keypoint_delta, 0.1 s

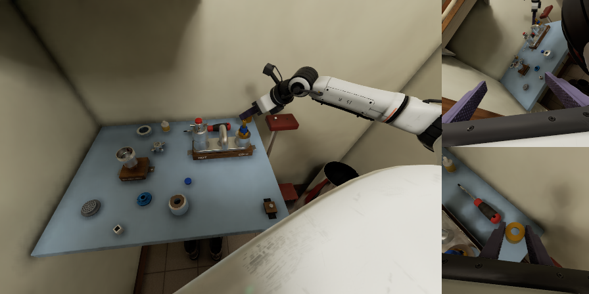R 106 413 553, -44 76 48, 74 1 67, 42. L -341 166 -119, 17 38 91, 70 60 -38, 128. Base. Head -30 48. Camera 497, 0 74 67, 100 0 0

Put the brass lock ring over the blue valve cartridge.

R508458470512504505492504487 L500500500 B500500500
